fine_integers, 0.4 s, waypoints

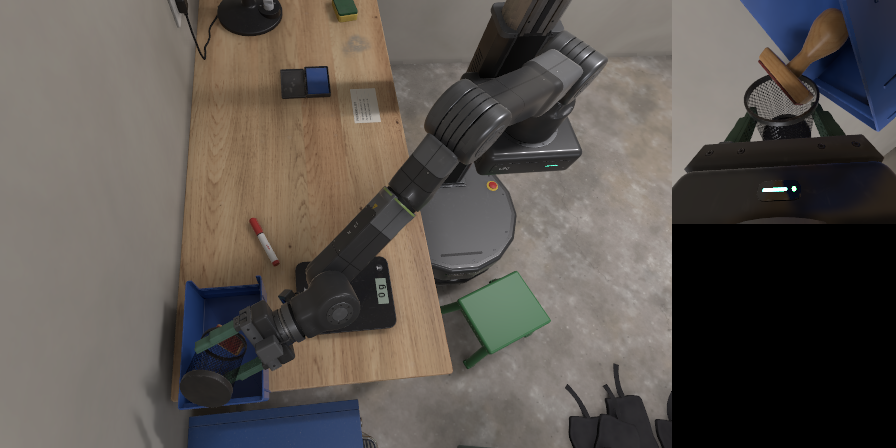R 602 -763 189, 34 -92 -19, 56 36 -74, 77. Camera 686 -602 902, -41 8 -91, 10 99 5
60208,-76326,18941,3590,19896,-14328,7704

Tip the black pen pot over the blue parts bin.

60972,-76612,19941,5669,18493,-12624,6772
